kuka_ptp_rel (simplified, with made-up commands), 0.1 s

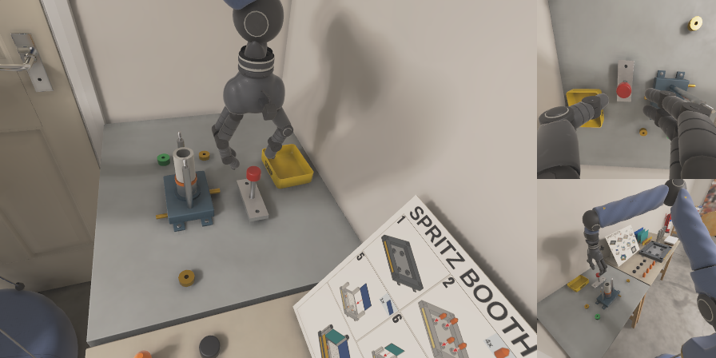R joints -13 127 5 107 -68 30 -21, 612 -638 158, 1 -1 -100, -77 64 -1, 58, tips 0 -41 177, 15 39 178, -15 40 178. Torso joints 513. Base. Camera 168 -924 578, 65 35 -68, 54 -84 8

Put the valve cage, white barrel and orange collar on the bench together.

PTP_REL {A1 1.26, A2 0.38, A3 0.51, A4 1.56, A5 -0.60, A6 0.55, A7 1.29}
GRIP(58.5)
